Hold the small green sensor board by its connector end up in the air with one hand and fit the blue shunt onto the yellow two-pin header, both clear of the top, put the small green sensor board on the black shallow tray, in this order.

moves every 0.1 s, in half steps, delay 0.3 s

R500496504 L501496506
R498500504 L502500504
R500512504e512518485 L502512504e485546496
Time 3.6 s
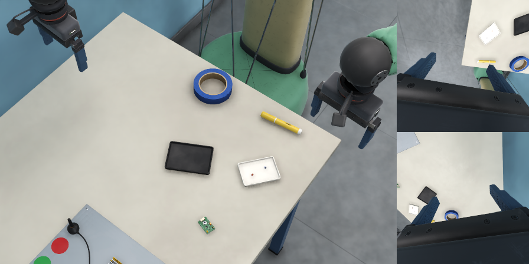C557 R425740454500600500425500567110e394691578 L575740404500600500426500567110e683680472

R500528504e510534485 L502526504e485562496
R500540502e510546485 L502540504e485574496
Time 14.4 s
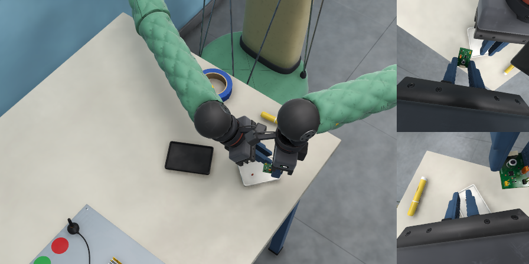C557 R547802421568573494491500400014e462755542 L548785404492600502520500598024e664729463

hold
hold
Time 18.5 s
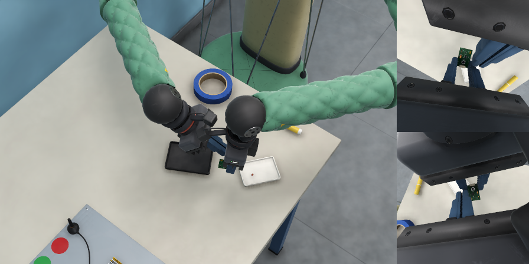C557 R517784415567573488481500402002e444746545 L521790409492600502520500598024e643744458

R504502498 L500496504
hold
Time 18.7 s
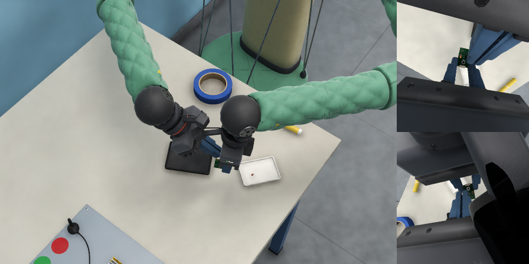C557 R514783413567573487481500402002e444745544 L519790410492600502520500598024e640746458

hold
R500498504
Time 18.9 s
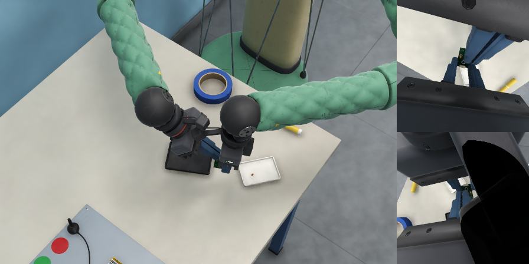C557 R514784413567573486480500402002e444744543 L519790410492600502520500598024e640746458

L500496502
hold
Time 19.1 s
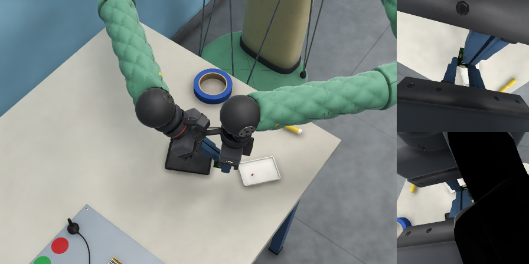C557 R515784412567573486480500402002e445744543 L519790410492600502520500598024e640746458

hold
hold
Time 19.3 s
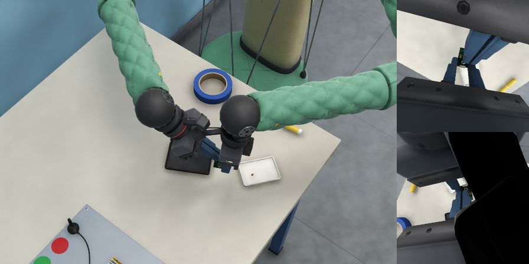C557 R515785412567573486480500402002e445744543 L519790410492600502520500598024e640746458

hold
R498498504
R498500504
R500500504 L500496504
R500500504
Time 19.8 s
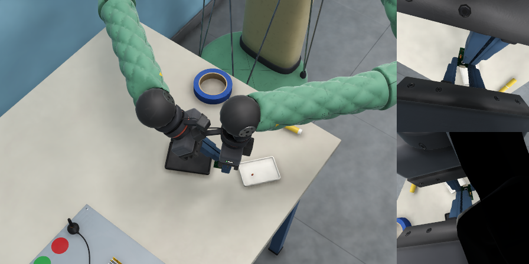C557 R515785412567573486480500402002e445745543 L519790410492600502520500598024e640746458

R500500504
R498502504
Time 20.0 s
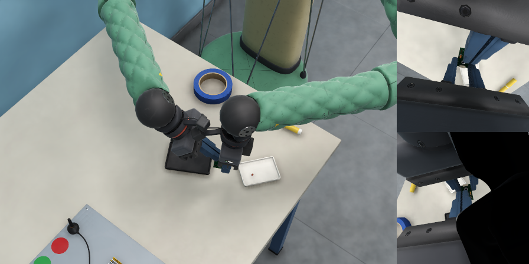C557 R515785412567573486480500402002e445745543 L519790410492600502520500598024e640746458

R500502502
hold
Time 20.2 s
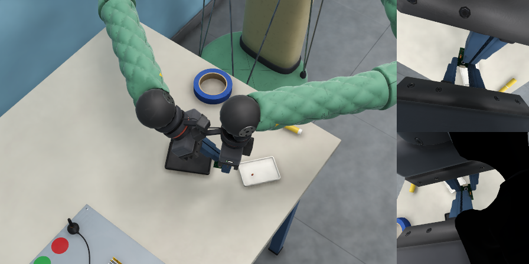C557 R515785413567573486480500402002e445745543 L519790410492600502520500598024e640746458

hold
hold
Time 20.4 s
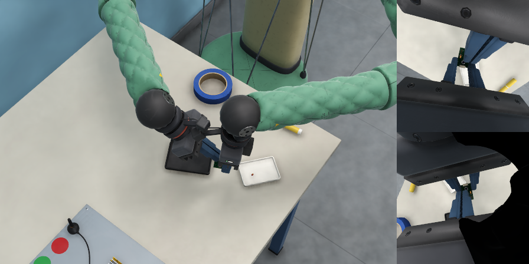C557 R515786413567573486480500402002e445745544 L519790410492600501520500598024e640746458

R500498504
R500502502
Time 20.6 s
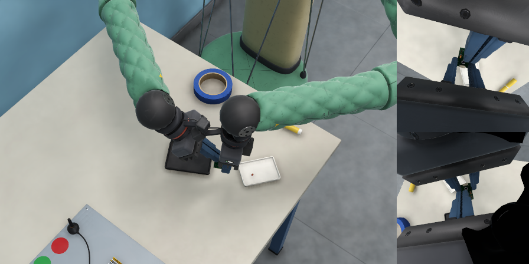C557 R515786413567573487481500402002e445745543 L519790410492600501519500598024e640746458

R500504502
R498504502
hold
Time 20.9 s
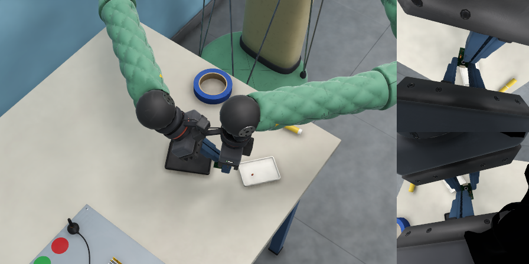C557 R515786413567573486480500402002e445745544 L519790410492600501520500598024e640746458

R500502502
hold
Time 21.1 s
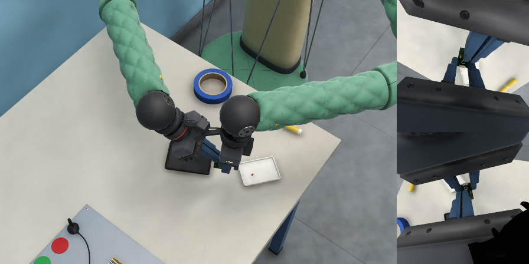C557 R515787413567573487481500402002e445745543 L519790410492600501519500598024e640746458

hold
hold
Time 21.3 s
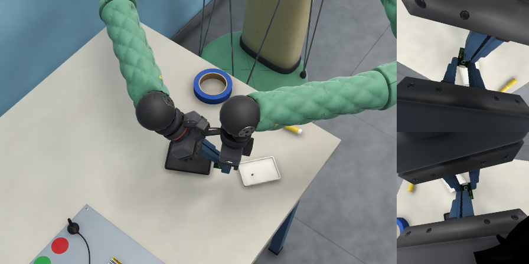C557 R515787413567573487481500402002e445746544 L519790410492600501519500598024e640746458

R500496504
R500494504500502500510
R500494502500500500507
Re527500487
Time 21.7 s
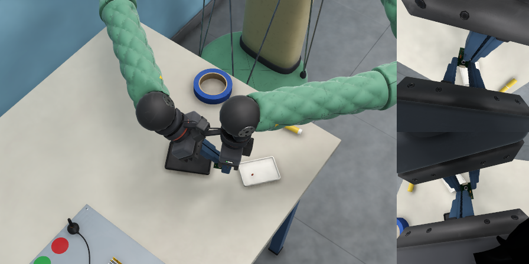C557 R515788413567573487481500402002e446746544 L519790410492600501519500598024e640746458

hold
R500496504
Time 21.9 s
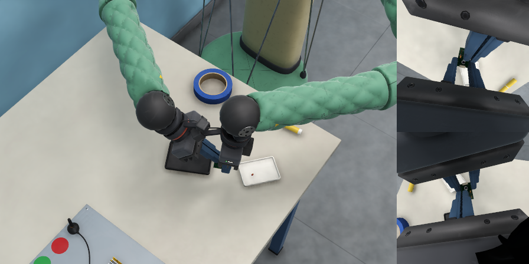C557 R515787413567573486480500402003e445746544 L519790410492600501520500598024e640746458

R496492504
R490488505
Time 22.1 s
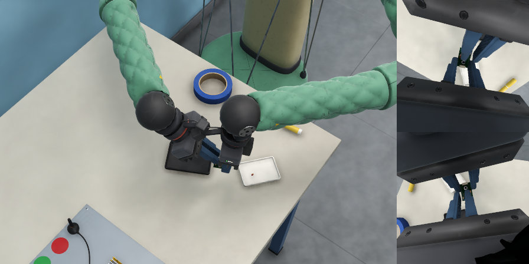C557 R515787412567573487481500402008e446746544 L519790410492600501520500598024e640746458

R479480508
R467472510 L498496504
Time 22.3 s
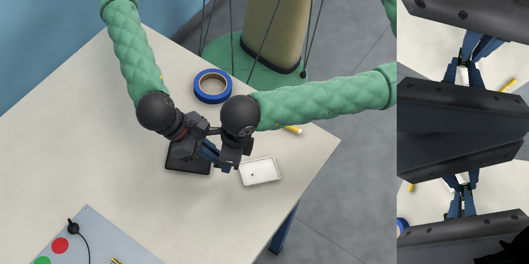C557 R515787413567573487481500402008e446746544 L519790410492600502520500598024e640746458

R447466514 L493498509
R431466517 L484500516
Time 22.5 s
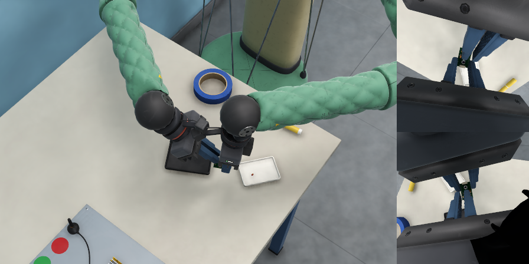C557 R514786413567573487481500402008e445746544 L519790410492600502520500598024e640746458

R420468519 L471506527e469514495
R418470519 L458512537
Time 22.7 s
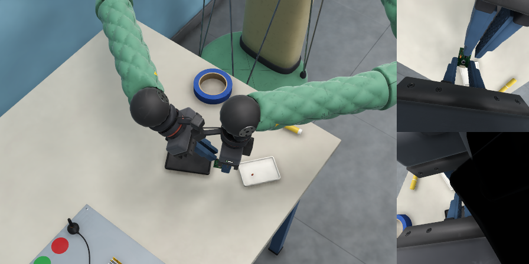C557 R510784413567573486480500402008e443745545 L519790410492600502520500598024e640746458

R416472521 L452516541
R418474519 L452522541
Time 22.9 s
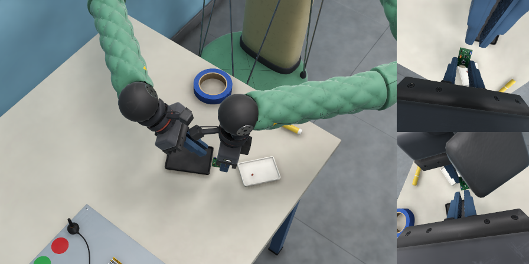C557 R503781415567573486480500402008e438744547 L518790411492600502520500598024e639747458

R420476519 L454526541
R426478518 L456534539
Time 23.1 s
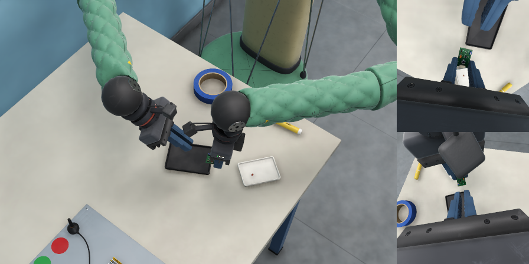C557 R497778416567573486480500402008e433743549 L514791414492600502520500598024e636748458

R443484516 L461542534
R461488512 L469546530
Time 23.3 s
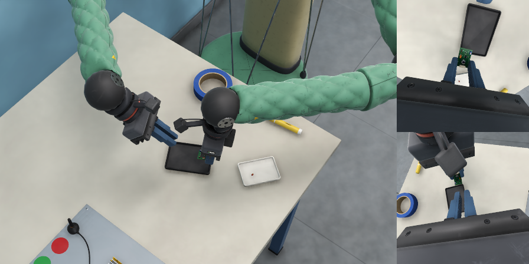C557 R485775419567573486480500402008e428741552 L508795419492600502520500598024e632751458

R483492506 L478546522
L488544515
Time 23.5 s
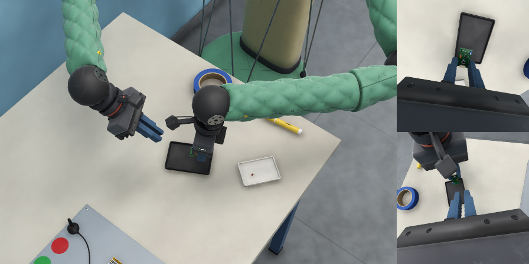C557 R477773420567573486480500402008e424740554 L503798423492600502520500598024e629754459

L493534509
L496522504
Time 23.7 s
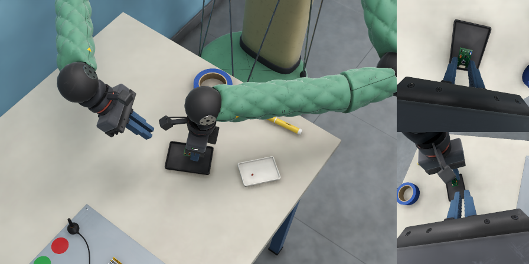C557 R473773421567573487480500402008e422739555 L500804426492600502520500598024e626757460

L498510502
L498504502
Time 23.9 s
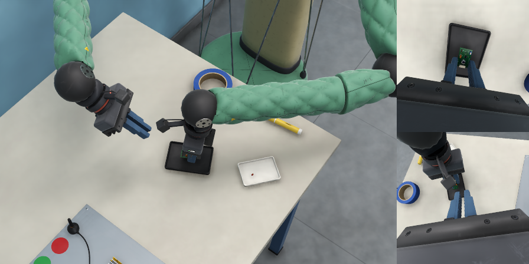C557 R472772421567573487480500402008e422739556 L498809427492600502520500598024e625760461

hold
L500498504
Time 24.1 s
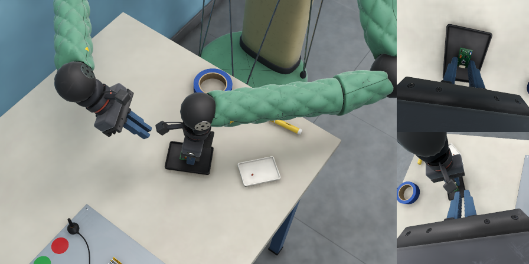C557 R472772421567573487480500402008e422739556 L497812428492600502520500598024e624761461

hold
hold
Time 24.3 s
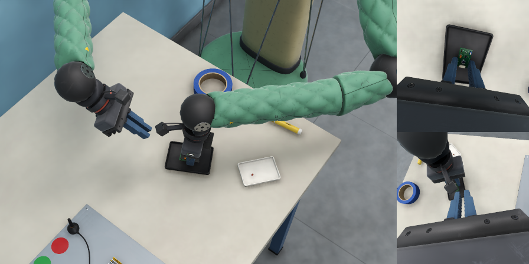C557 R472772421567573487480500402008e422739556 L497813428492600502520500598024e624761462

R498496504 L500496502500500500510
L500496502500500500509
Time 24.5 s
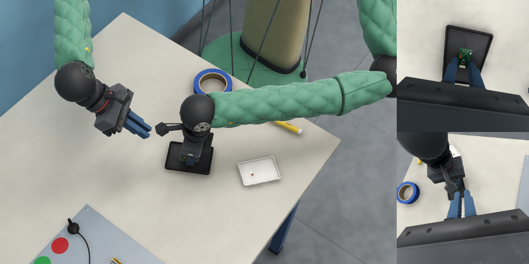C557 R472772421567573487481500402008e422739555 L497813428492600501520500598024e624761462

hold
hold
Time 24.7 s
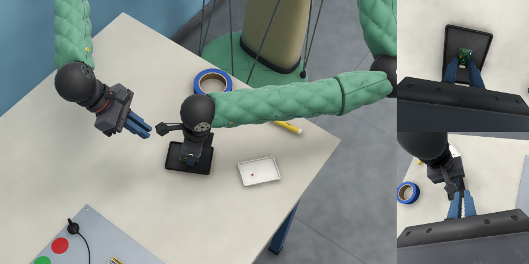C557 R472772421567573487481500402008e422739555 L497813428492600502520500598024e624761462

L500496502
L500492502
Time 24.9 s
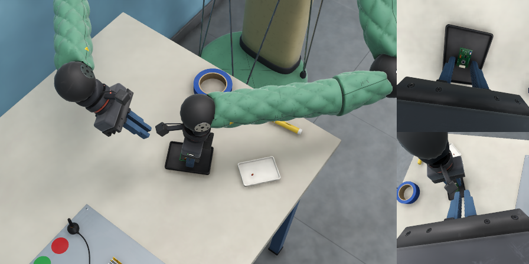C557 R472772421567573487481500402008e422739556 L497813428492600502520500598033e624761462

L500486502
L502472502
L504460502
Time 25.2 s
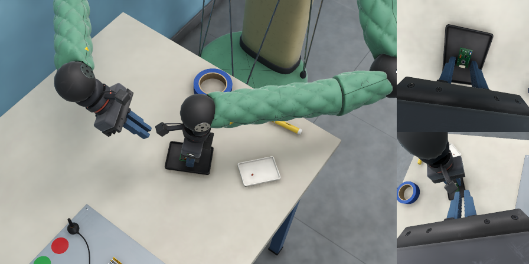C557 R472772421567573487481500402008e422739556 L497813428492600502520500598033e624761462

L506444501
L510434501
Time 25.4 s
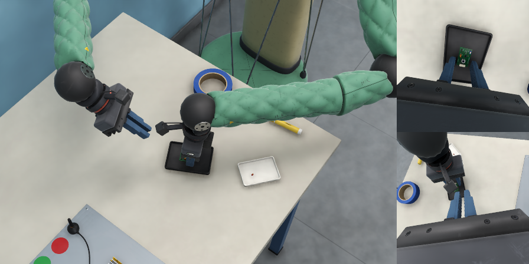C557 R472772421567573487481500402008e422739556 L497812428492600502520500598033e624761462

L514428500
L518434500
